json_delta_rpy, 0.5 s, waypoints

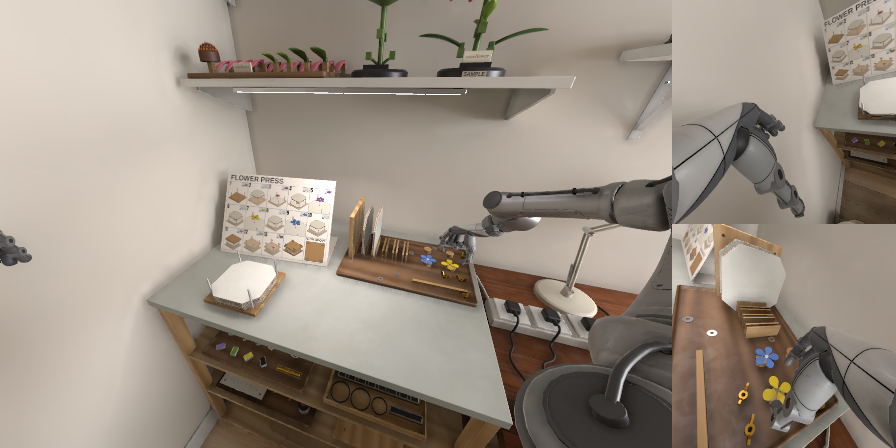R 527 -673 61, 0 22 -98, 100 0 0, 38, tips 13 13 128, 17 88 129, 7 47 80, -11 43 71. L 602 298 306, 0 0 -100, -100 0 0, 104, tips 9 10 133, 25 -112 135, 6 -113 135, -11 -113 131. Base. Head -27 30. Camera 135 -42 558, 77 -39 -51, -45 -89 0

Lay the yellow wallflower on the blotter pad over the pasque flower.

{"right": {"position": {"x": 0.5, "y": -1.2, "z": -38.7}, "thumb": {"thumb_x": 0.4, "thumb_y": -0.3, "thumb_z": 0.0}, "middle": {"middle_x": 0.0, "middle_y": -0.1, "middle_z": 0.6}, "ring": {"ring_x": 0.0, "ring_y": -0.4, "ring_z": 0.2}}, "left": {"position": {"x": 0.1, "y": -0.2, "z": 0.0}}}
